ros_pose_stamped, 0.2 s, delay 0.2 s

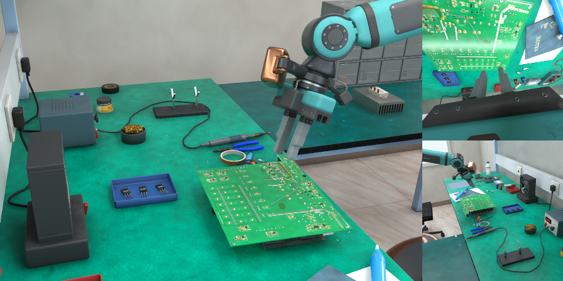R 614 -43 177, 39 17 -91, -30 95 6, 25. Camera 1001 706 582, -27 -86 -42, -96 30 1
pose: {position: {x: 0.6141, y: -0.0434, z: 0.1773}, orientation: {x: -0.141, y: 0.966, z: 0.059, w: 0.209}}
gripper: {position: 0.0251}

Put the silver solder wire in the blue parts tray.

pose: {position: {x: 0.5662, y: -0.0823, z: 0.1281}, orientation: {x: -0.217, y: 0.913, z: 0.091, w: 0.332}}
gripper: {position: 0.0201}
